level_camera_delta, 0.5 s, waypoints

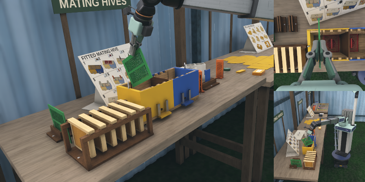R -25 126 886, -34 86 37, 75 0 66, 2. Camera 408, -3 31 95, 100 10 0

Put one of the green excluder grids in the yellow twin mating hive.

R527498484538500534498
